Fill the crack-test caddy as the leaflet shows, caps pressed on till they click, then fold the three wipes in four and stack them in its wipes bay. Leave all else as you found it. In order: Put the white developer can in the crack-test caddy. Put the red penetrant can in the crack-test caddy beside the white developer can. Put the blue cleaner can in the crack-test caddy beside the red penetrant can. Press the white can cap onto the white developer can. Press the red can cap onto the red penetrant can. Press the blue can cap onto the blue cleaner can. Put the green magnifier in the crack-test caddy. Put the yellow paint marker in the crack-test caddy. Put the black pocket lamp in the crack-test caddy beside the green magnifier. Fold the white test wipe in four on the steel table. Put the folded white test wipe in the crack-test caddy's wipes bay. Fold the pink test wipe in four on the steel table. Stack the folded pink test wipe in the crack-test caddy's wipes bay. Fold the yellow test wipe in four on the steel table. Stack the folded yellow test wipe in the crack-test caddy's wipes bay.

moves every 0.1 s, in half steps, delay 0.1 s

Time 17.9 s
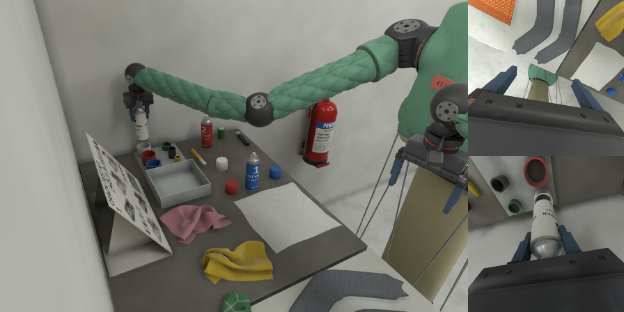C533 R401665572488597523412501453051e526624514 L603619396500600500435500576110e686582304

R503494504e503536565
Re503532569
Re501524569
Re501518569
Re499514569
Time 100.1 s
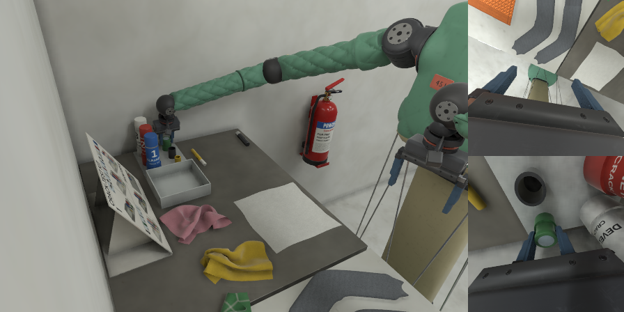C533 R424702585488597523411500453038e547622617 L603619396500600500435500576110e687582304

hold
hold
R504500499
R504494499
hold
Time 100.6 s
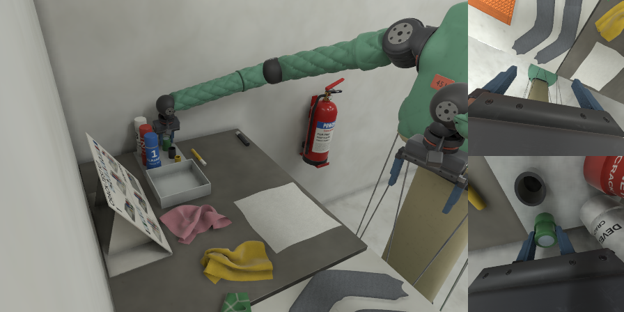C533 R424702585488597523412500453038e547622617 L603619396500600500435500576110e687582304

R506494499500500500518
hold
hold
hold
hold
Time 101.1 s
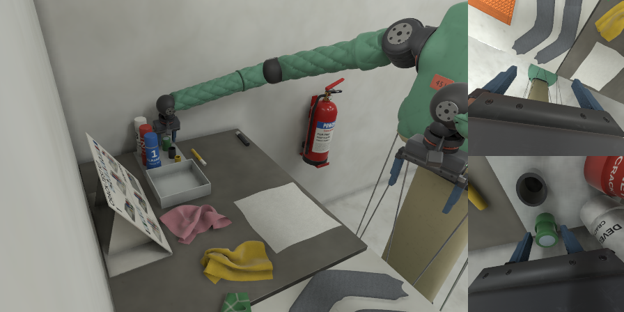C533 R425701585488597523412500453056e548622617 L603619396500600500435500576110e687582304

hold
R502474500
R504450499e489484496
R510422498e491472508
R525416491505500503495
R552444475514500507500
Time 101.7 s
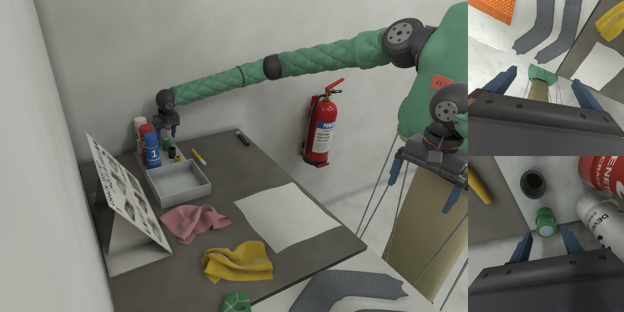C533 R425690584487596523412500453056e548615623 L603619396500600500435500576110e687582304

R576484463520498510495
R587504454523496512496
R591510454523498512495
R591512454523498512496
R587510454523498512494
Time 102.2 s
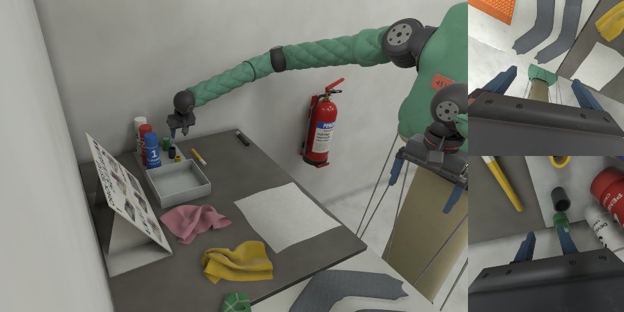C533 R445688574477589540413500452043e555613631 L603619396500600500435500576110e687582304

R589510454525498513500e501514494
R583514457523498512500
R565528467516498509500
R537540482509498504500
R517548493504500501500
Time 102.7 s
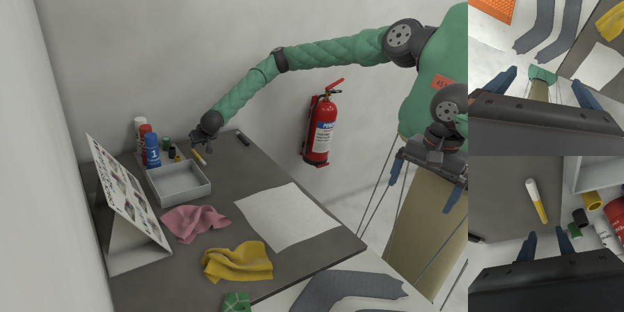C533 R465694564468577554414500449038e556616631 L603619396500600500435500576110e686582304

R508548498
R504548499
R502544500
R504534497
R504522499
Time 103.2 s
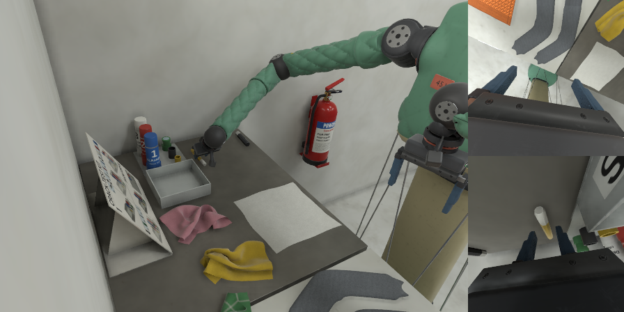C533 R465707563468577555414500450038e557623627 L603619396500600500435500576110e687582304

R502510502
R502502500
hold
hold
R502496500500500500492
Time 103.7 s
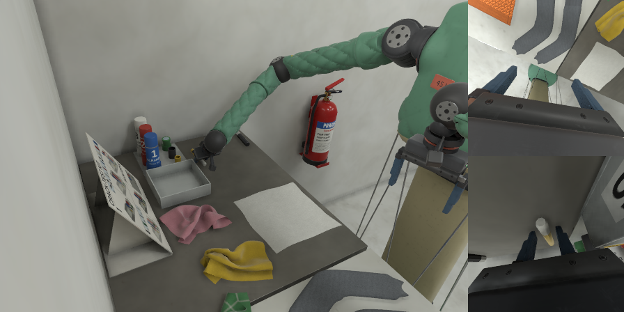C533 R466709563468577555414500450038e557624627 L603619396500600500435500576110e686582304

hold
hold
R504496499500500500492
hold
R502496500500500500492
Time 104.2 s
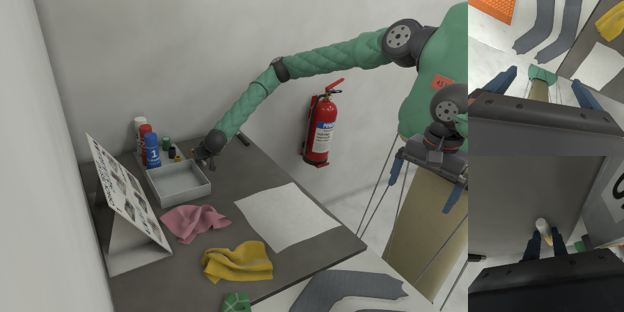C533 R466710563468577555414500450022e557624627 L603619396500600500435500576110e686582304

hold
R502494500500500502493
hold
R504496499500500500500
hold
hold
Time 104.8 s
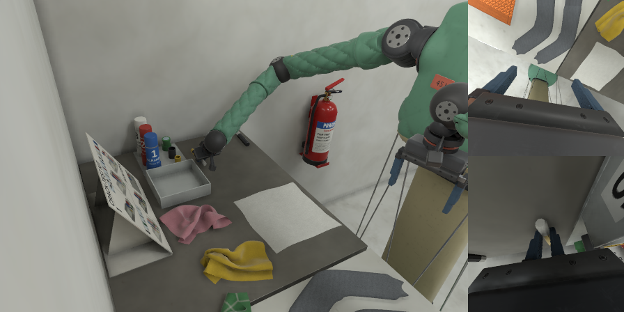C533 R466709563468577555414500450016e557624627 L603619396500600500435500576110e686582304

hold
R502474500
R502450500
R498426500498500500500e491472506
R496418501494502499500e489468508
R495436497483506497500e496474509
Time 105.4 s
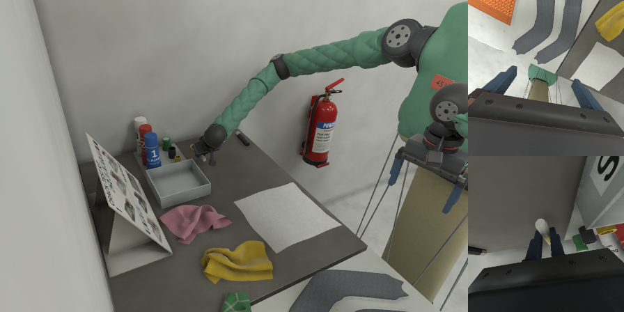C533 R465699563468577555414500449016e556617630 L603619396500600500435500576110e687582304

R499466494475510495500
R499480494469512496500
R497482495467514496500
R497480495467514496500
R496480493467512496500
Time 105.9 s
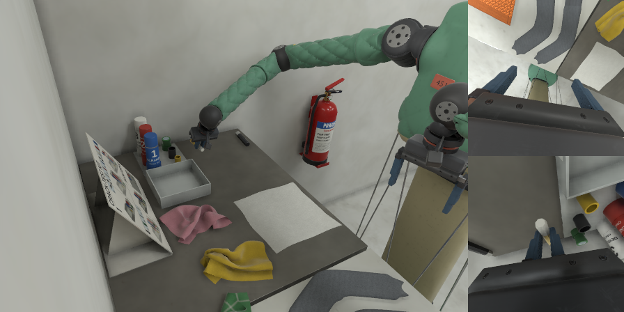C533 R464691562475590537409491459016e559611635 L603619396500600500435500576110e687582304

R496478493467512496500
R494478491466512494500
R495480493468512494500
R495478493467514496500
R495478493467514496500
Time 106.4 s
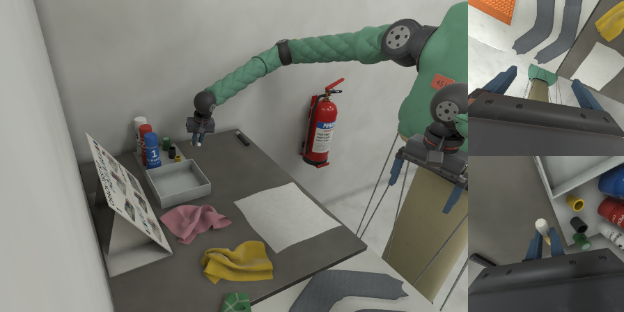C533 R462687560482598511405486474016e562606640 L603619396500600500435500576110e687582304

R495478493467512496500
R495476493467512496500
R494476491467512496500
R494476491466512494500
R495476493466512494500e503492505
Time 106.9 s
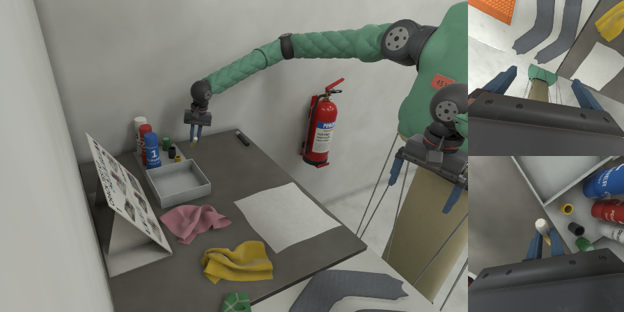C533 R459682558486597483402484490016e565600645 L603619396500600500435500576110e687582304

R495476493469512496500
R493474493469512496500
R493474493467512496500
R493474493467514496500
R493474493467514496500
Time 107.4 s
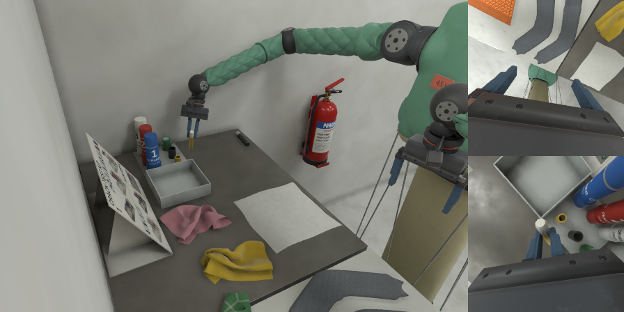C533 R457676556486589456401487506016e567595648 L603619396500600500435500576110e687582304

R493472493467512496500
R493474493467512496500
R493476493467512496500
R490478492467512496500
R486480491469512496500
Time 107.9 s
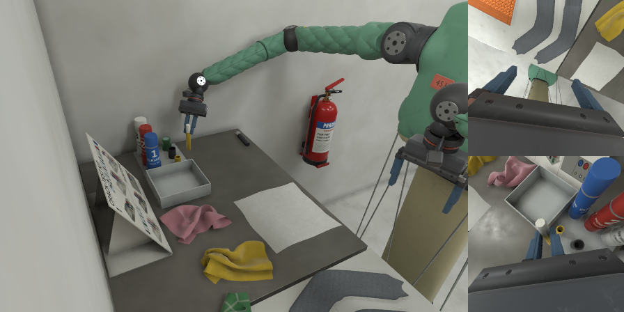C533 R454670554483573434402495520016e570596650 L603619396500600500435500576110e687582304

R461486487479508498500e491594467
R441492481e475616444
R454508483
R480516490500502500500
R499518496
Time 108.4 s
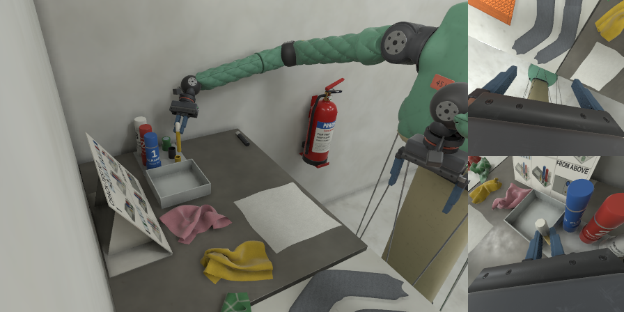C533 R443670551481564426403500525016e568613643 L602619396500600500435500576110e687582304

R506512501
R506504501
R504500501
hold
hold
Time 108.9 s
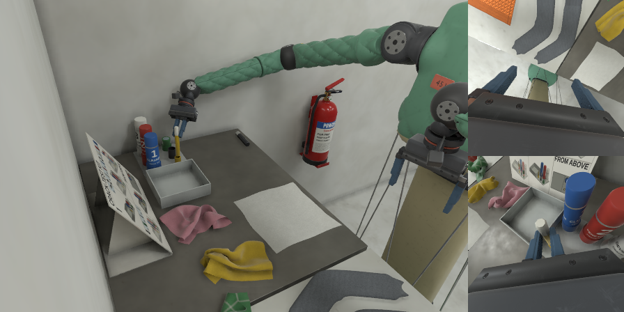C533 R443673550481564426403500525016e568614642 L603619396500600500435500576110e687582304

hold
hold
R504498501
R504500501
R502502500
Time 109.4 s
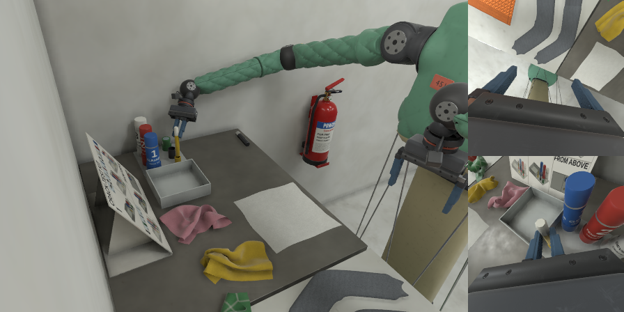C533 R443674550481564426403500525016e568614642 L603619396500600500435500576110e687582304

R500502500
R502500500
hold
hold
hold
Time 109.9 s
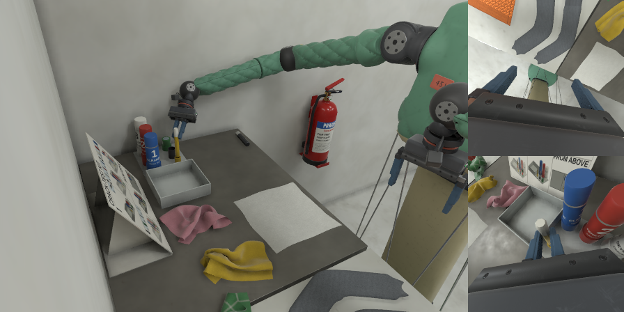C533 R443675550481564426403500525016e568615642 L603619396500600500435500576110e687582304

R504498499
R504502499
R502504500
R502504502
R504504499
R504504499
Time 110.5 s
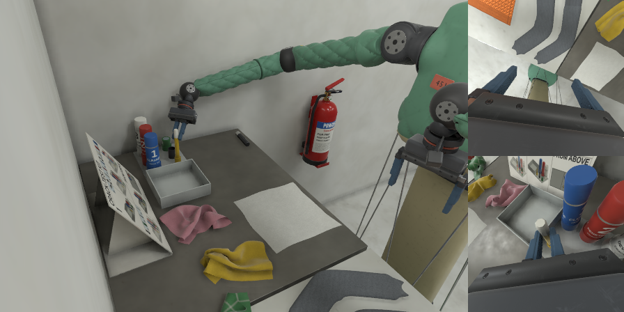C533 R442677550481564426403500525016e568616641 L603619396500600500435500576110e687582304

hold
R504498501
hold
hold
R502500500
R502506500
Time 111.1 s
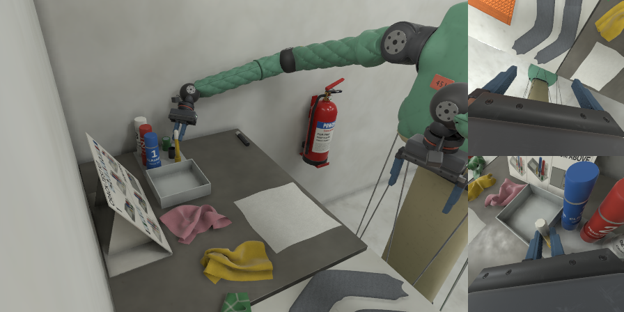C533 R442678550481564426403500525016e568617641 L603619396500600500435500576110e687582304

R504514499
R504518501
R504520501
R504520501
R504520499
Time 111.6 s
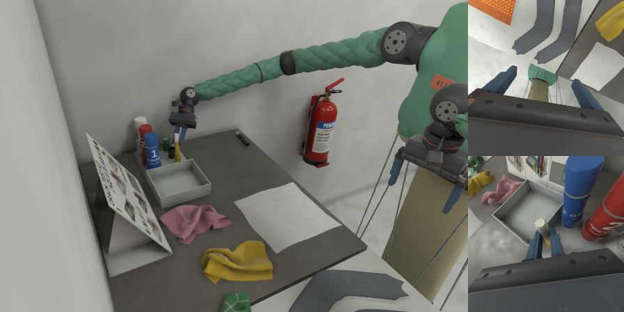C533 R442683550481564426403500525016e568621639 L603619396500600500435500576110e687582304

R504518499
R502514500
R502510502
hold
R504504499
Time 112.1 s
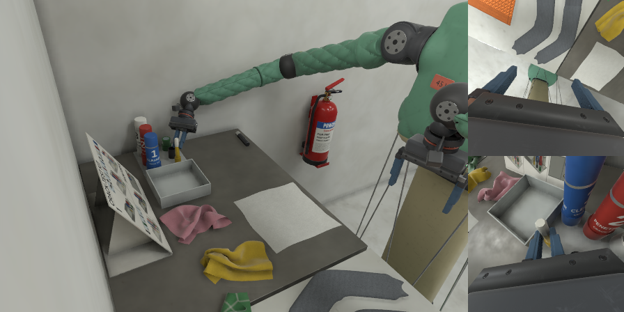C533 R442687550481564425403500525016e568623638 L603619396500600500435500576110e687582304

hold
hold
R504500499502500500510
R504496499502500500524
R504494499
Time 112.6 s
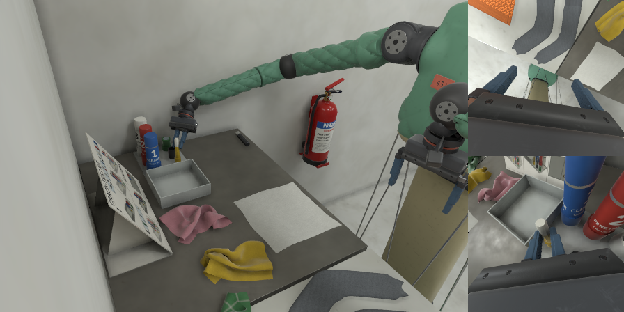C533 R442687550481564426403501525039e568623638 L603619396500600500435500576110e686583304

hold
hold
hold
hold
hold
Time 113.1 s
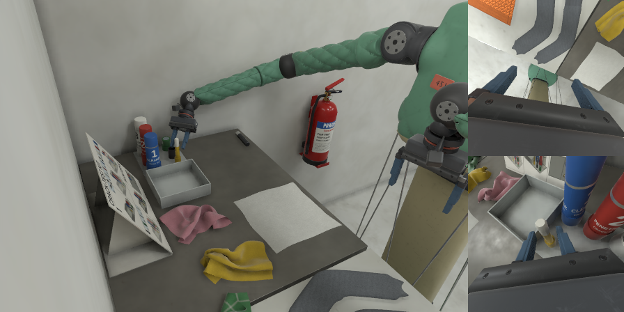C533 R443687550481564426403500525040e568623638 L603619396500600500435500576110e687582304

hold
hold
R508488511
R515478524
R525470542502498502500
R537470554506494501500
